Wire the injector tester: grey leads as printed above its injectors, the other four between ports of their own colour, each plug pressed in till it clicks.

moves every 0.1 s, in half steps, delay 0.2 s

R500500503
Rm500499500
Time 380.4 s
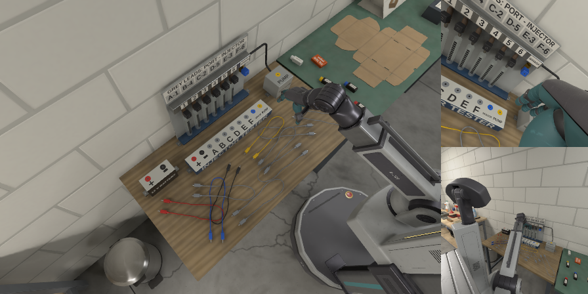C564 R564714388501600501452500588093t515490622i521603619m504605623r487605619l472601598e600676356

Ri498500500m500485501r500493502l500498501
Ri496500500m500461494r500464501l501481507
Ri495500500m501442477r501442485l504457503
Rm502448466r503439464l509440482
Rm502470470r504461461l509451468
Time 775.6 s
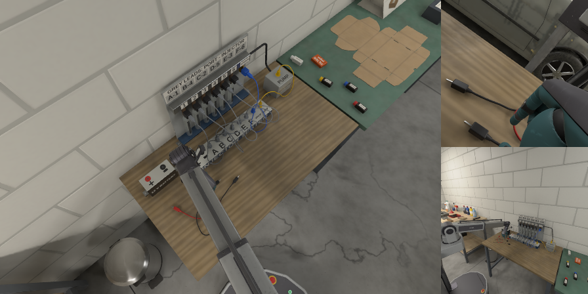C564 R486781336509599508567500426011t515526622i515569623m506536587r492531578l482533571e473724329

hold
hold
R511504511503496497500i500498500
R521510521504494496500t500501501
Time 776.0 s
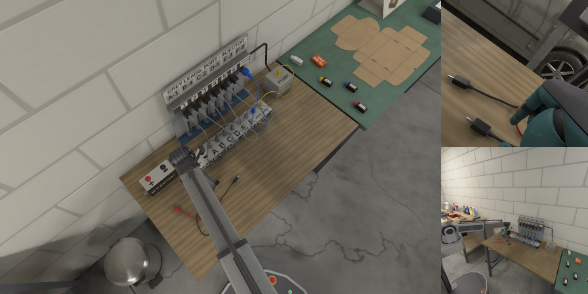C564 R486783336509599508567500425011t515526622i515569623m506536587r492531578l482533571e472726330

R524518524506492494500
R523526520507492493500t500501500
R516528516506494494500
R508526508
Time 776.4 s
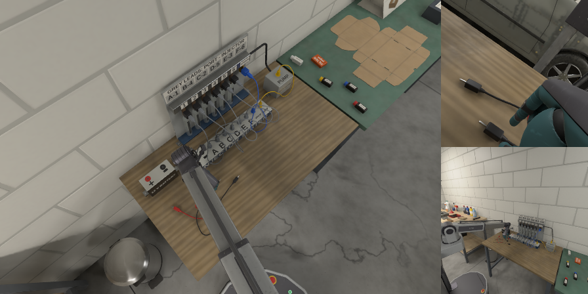C564 R490785340512599511570500429009t515527622i515568623m506536587r492531578l482533571e474729331

R504522504
R501516501
hold
hold
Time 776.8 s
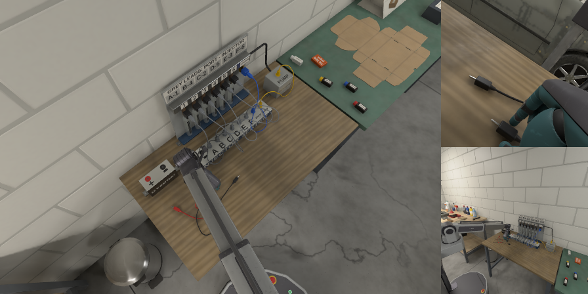C564 R492791342513598513571500430009t515528622i515568623m506536587r492531578l482533571e474734331

hold
R501500501
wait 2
R500500500t500500501
hold
Ri500497500
Rt499504500i500494499
Rt499506499
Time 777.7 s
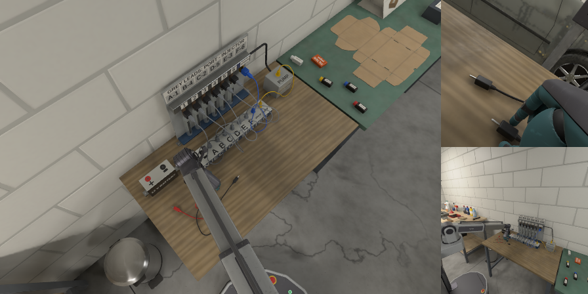C564 R492791342513598514571500430009t515528622i515567623m506536587r492531578l482533571e474734331

hold
Rt500505500i500501500
Rt501504500
hold
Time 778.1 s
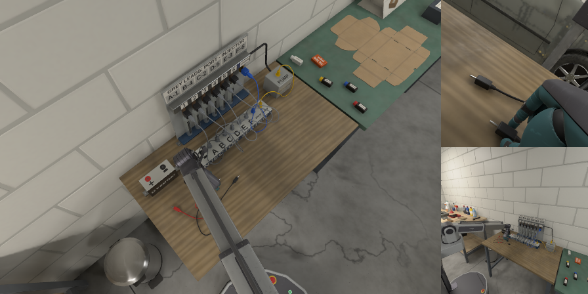C564 R492791342513598514571500430001t515533622i516562622m506536587r492531578l482533571e474734331

Rt500504500i500502501
Rt500505500
Ri499505501
Rt500505500
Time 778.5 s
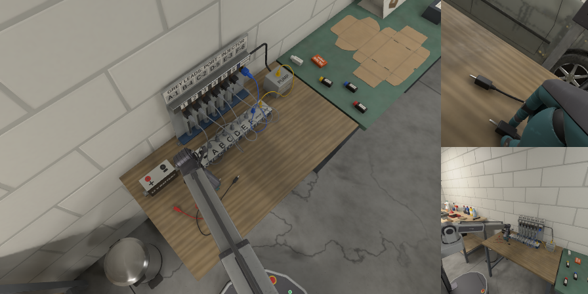C564 R492791342513598514571500430000t515536622i516564623m506536587r492531578l482533571e474734331

Rt500505499
Rt500505499
Rt500503498i501495499
Rt501510496i502488498m500499497r500499497l501499498
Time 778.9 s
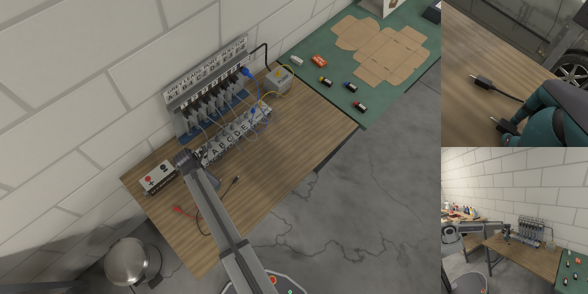C564 R492791342513598514571500430000t515539623i515568623m506536587r492531578l482533571e474734331

Rt501515493i502482496m500498496r500499496l502499496
R501500501501498499500i502485497m500498496r500499496
R501498501501488499500t501516493m500498496r500499496l502499496
R500496500500478500500m500498496r500499496l501499496
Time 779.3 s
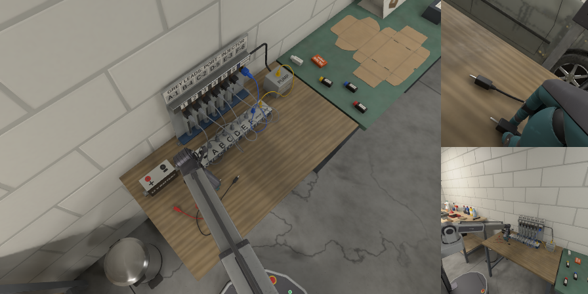C564 R492791342513598514571500430000t516540622i515564622m506536585r492531576l483532568e474734331

R500496500500466500500m500498496r500499496l501499496
R501496499500458500500m501498496r500499496l501499496
R501496499501452501500m501498496r500499496l501500496
R501498499501448501500m501499496r500499496
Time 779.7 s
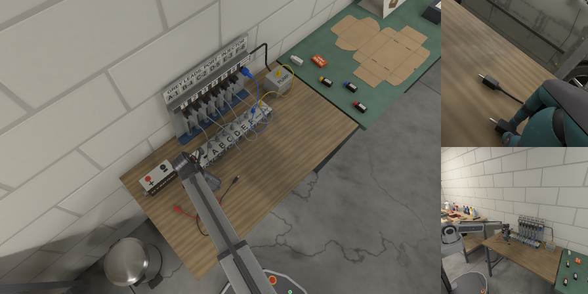C564 R492790342511598516583500445000t516540622i515564622m506535582r492530572l483530563e473734327

R503502500500446500500t502516493i502486497m500499496r500499496l500500498
R503504500501446499500t502518492i502484496m500499496r500499496l500500498
R504506499503446500500m500499496r500500496
R504508499506448500500m500499496l500501499
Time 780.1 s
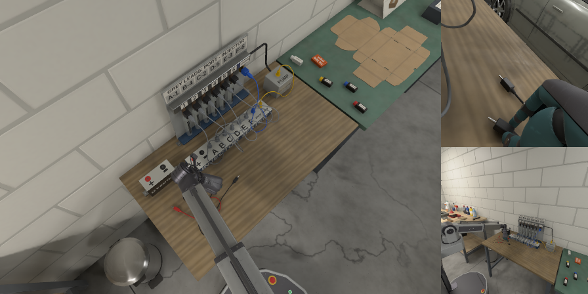C564 R492790342504598519598500480000t516540622i515564622m507534579r492528568l484530559e474733316

R504510499520458500500t500517492m500499496
R503510497535470504500m500499496r499501497
R503512494547484507500m500499496
R504512496551496508500m500499496
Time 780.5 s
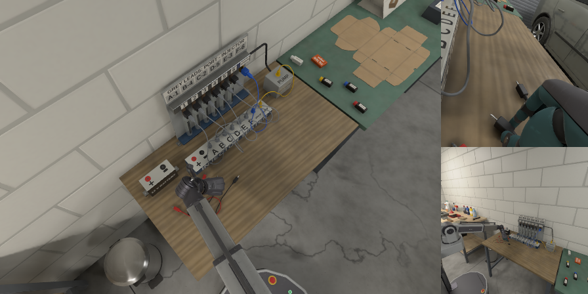C564 R492790341498597525599500511000t518541622i515564622m507533575r492528565l483531557e479734303

R503512497547500510500
R503512497540500508500
R501510499533502507500
R501510501524502507500
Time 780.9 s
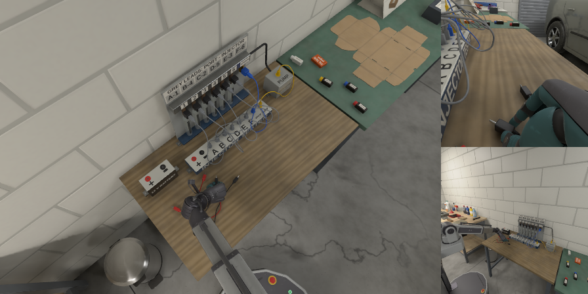C564 R492790341489581557598499519000t518541621i515564622m507532571r492529564l483531556e483740287

R501510501513502504500
hold
R501506504501502501500t498516493
hold
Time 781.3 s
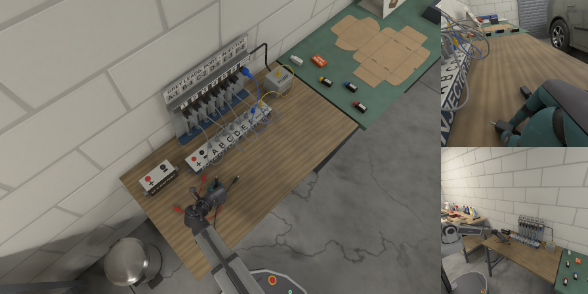C564 R492791340487572568598499519000t518541621i515564622m507532571r492529564l483531556e485745281

hold
Rt498512495i502488497r500500499
Rt500504498i501496499l501500500
Rt500499500i500501500r499500500l499500500
Rr499500500l499500500
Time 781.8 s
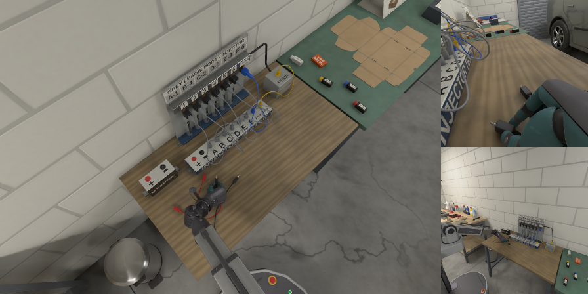C564 R492791341487572569598499519000t517541622i515564622m507532571r492529564l483531556e484746281

R501504504499500501500t500499500r500500499l500500501
R503500508492500500500i500501500r501500500l501500500
R503498514484502499500t499498500i499503501
R501498513487502499500t499498500i499504501
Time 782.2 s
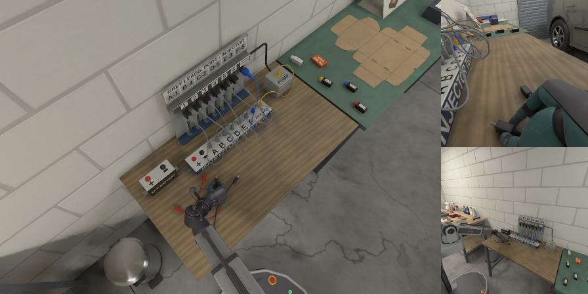C564 R492791341487572568598500519000t518538622i516565623m507532571r491529564l482531556e485746281

Ri499502500
Rt500497500m500500503r499500503l500500502
Rt500498500i500499500
Rl500500502
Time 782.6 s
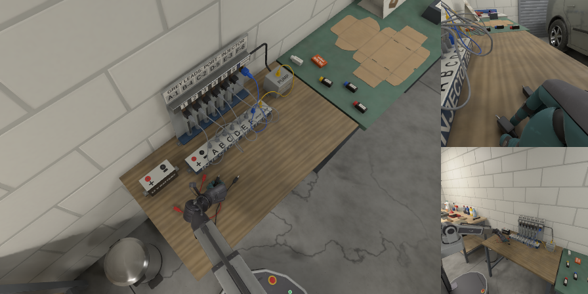C564 R492791342488577563598500519000t517536622i515568623m507532570r492529564l482531556e484743285

R500500503t499496500i500502500m500501503r500501502l500500502
R500498503497508500500t499493500i500504500m500502506r500500504l500500507
R500496503494516500500i500503500r500500505l500500505
R497496503493524501500t499495500i500501500m500500507r500500505l500501508
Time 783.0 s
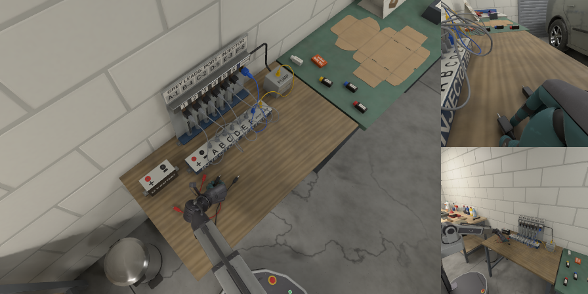C564 R492791342488577563598500518001t517534622i515568623m507532573r491529567l482531558e484743285

R497496503493532501500i500499500m500501506r500501503l500501506
R497496506492536500500t499499500i500498500r500501503l500501506
R497496508490538501500i500498500m499501503r500501503
R497498511490540501500m499501503
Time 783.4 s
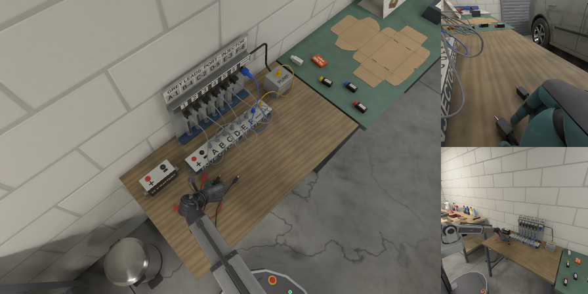C564 R492790342498579561600501502010t516527622i515571623m507533582r492529574l482531566e479741290

R499500513490540501500m500501502r500501502l500501502
R499502513490536501500
R499504510492530500500m500502501
R500506508494522500500
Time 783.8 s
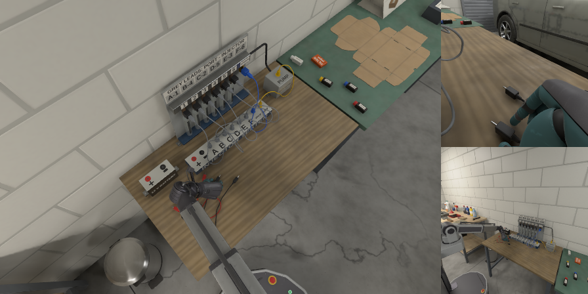C564 R492789344514583554596501473010t515527622i515569623m506535586r492531577l482532570e471740303

R500506506496514501500
R501504504497508500500
hold
hold
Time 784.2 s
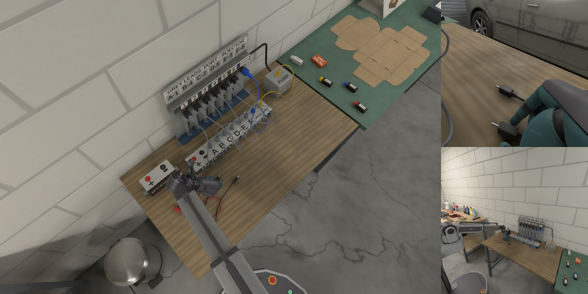C564 R492791345522585547590500457011t515527622i515569623m506537587r492531578l482532570e468740312

R501502501
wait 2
Rt499503500i500497500
Rt499505500i500496500
Ri500495500
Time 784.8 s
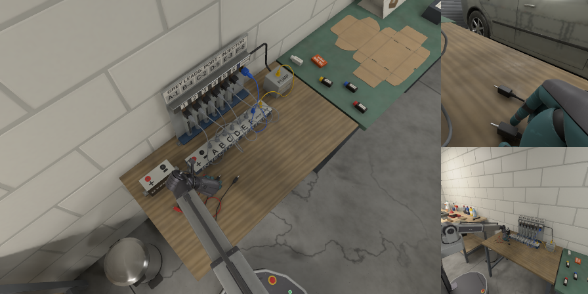C564 R493791345523586546590500456011t515527622i515569623m506537587r492531578l482532570e468740312

Rt500505500i501496500
Rt500505500i501495499
Rt499505500i501495499
Rt499505500
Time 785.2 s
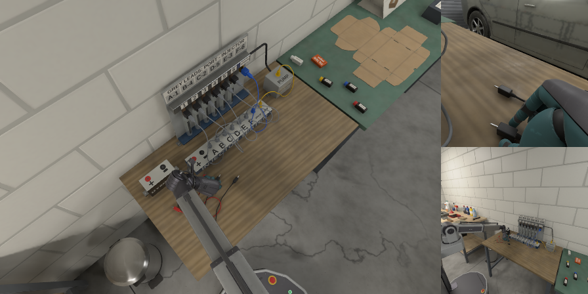C564 R493791345523586546590500456005t516530622i516564622m506537587r492531578l482532570e468740313

Rt499505500i500503501
Rt500507497i500501500m500499499r500500499l501500500
Rt500514494i501491498m500498496r500499496l501499496
Rt501519491i502483495l502499496
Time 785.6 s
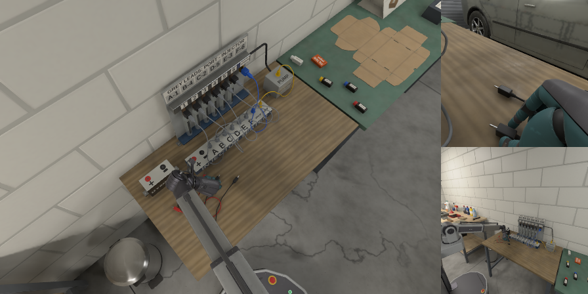C564 R493790345523586546590500456000t516535623i516562622m506537587r492531578l482532570e468740312

Rt500510496i501489497m500498496r500499496
R501498501t500505499i501493499m500498496r500499496l502500496
R501494501m500498496r500499496l501499496
R501486501t500505498m500499496r500499496l501499496
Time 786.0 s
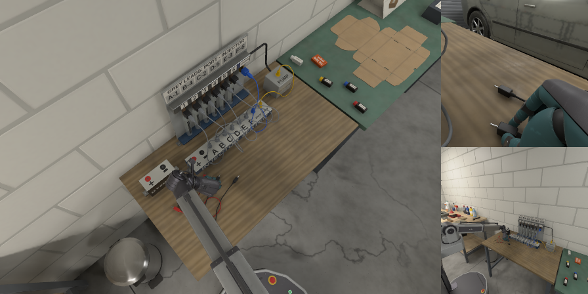C564 R493791345523586546590499456000t516538621i516562622m506535583r492530575l483531567e468741313

R500478500t501509497i502490498m501499496r500499496l501499496
R500466497501500501500t501511497i501491498m501499496r500499496l501500496
R497454492504500504500m500499496r500499496
R496438484504490504500i501492498m500499496r500499496
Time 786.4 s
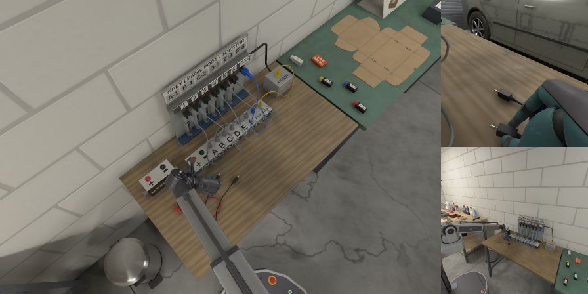C564 R493788345523586546590500456000t516536622i516561622m506533578r492529571l484530562e468738312

R490424479500476503500m500500496r500500496l500500498
R487422476494462500500
R483426477490450496500
R480436480487442493500t501513495i501490497m500500498r500500497l500501500
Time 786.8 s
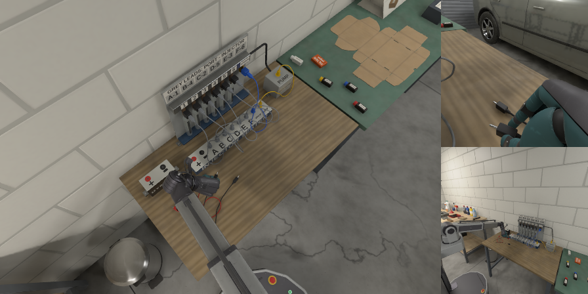C564 R491773342515586549594503467000t516537622i516561622m507532572r492528566l484530557e470726306

R477446483486442489500i501491498
R476452484486442486500t502514495i502488497
R473456484486442483500t502511496i502490497
R473460484487442479500
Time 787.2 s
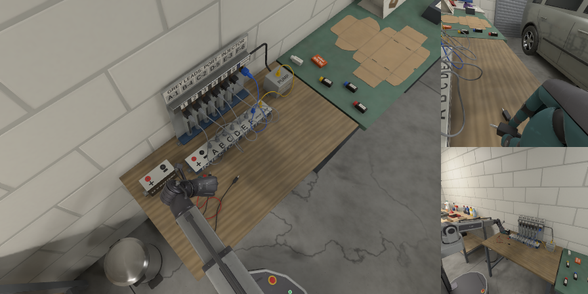C564 R486760337502590543600495507000t515538622i516562622m507532570r492528564l483531556e472714292

R472464486487444476500t501509497i501490498r499501499
R470468487489444475500t501511496i501488497
R467468490490444473500t501509497i501490498
R465470493492446472500t502510496i502489497
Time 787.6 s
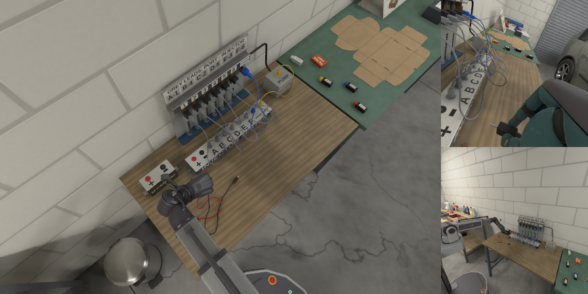C564 R479752333500594534586482547000t516538622i516562622m507532570r492529564l483531556e473707282

R462474496492448469500t502513495i502487496
R462478499492448466500t502515494i502485496
R460480503493450465500t501513495i501488497
R459484507496452465500t501515494i502485496
